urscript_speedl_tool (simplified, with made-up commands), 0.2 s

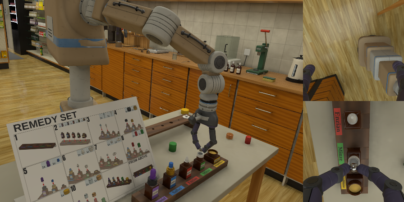R 209 435 782, 0 100 0, -63 0 78, 11, tips 0 -14 146, 0 14 146. L -186 129 1643, 0 100 0, 47 0 -88, 126, tips 0 75 146, 0 -74 147. Base. Camera 547, 2 33 94, 100 -6 0

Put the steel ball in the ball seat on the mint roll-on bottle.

right: speedl(in_tool([0.000, 0.007, 0.025, 0.00, 0.00, 0.00]), a=5)
right: rq_move(255)
right: set_thumb([0.000, 0.000, 0.000])
right: set_index([0.000, 0.000, 0.000])
left: speedl(in_tool([0.000, 0.000, 0.000, 0.00, 0.00, 0.00]), a=5)
left: rq_move(0)
left: set_thumb([0.000, 0.000, 0.000])
left: set_index([0.000, 0.000, 0.000])
set_base([0.000, 0.000, 0.00])
